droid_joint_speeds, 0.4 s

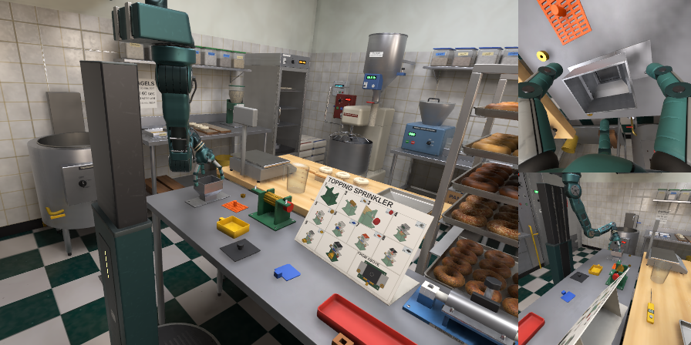R joints -57 17 92 -49 -107 -91, 383 280 129, 17 1 -99, -68 72 -11, 135, tips 0 -76 152, 66 38 153, -66 38 153. Torso joints 837. Base. Camera -368 -886 634, 65 69 -32, 74 -67 6

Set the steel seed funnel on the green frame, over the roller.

[0.01, 0.01, -0.32, 0.06, 0.21, 0.23, 0.08, 0.000, 0.000, 0.000, 0.000, 0.000, 0.000, 0.000, 0.000, 0.000, 0.000, 0.000, 0.000, 0.000]
